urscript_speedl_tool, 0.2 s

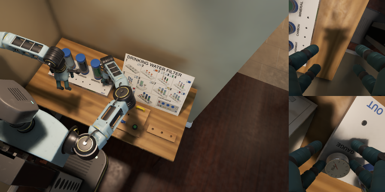R -127 1264 680, 0 100 0, -98 0 -19, 44, tips 19 -31 132, 19 29 131, -19 28 131, -19 -28 131. L -317 1012 528, 1 100 0, -4 0 -100, 56, tips 19 36 130, 19 -36 131, -19 -36 131, -19 36 131. Base. Camera 1322, 7 91 42, 100 -8 0

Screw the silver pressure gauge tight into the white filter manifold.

speedl(in_tool([-0.005, -0.028, -0.001, 0.03, 0.00, -1.45]), a=5) # right
rq_move(147) # right
set_thumb([0.000, 0.000, 0.000]) # right
set_index([0.000, 0.000, 0.000]) # right
set_middle([0.000, 0.008, 0.000]) # right
set_ring([0.000, -0.006, 0.001]) # right
speedl(in_tool([0.000, 0.000, 0.000, 0.00, 0.00, 0.00]), a=5) # left
rq_move(127) # left
set_thumb([0.000, 0.000, 0.000]) # left
set_index([0.000, 0.000, 0.000]) # left
set_middle([0.000, 0.000, 0.000]) # left
set_ring([0.000, 0.000, 0.000]) # left
set_base([0.000, 0.000, 0.00])
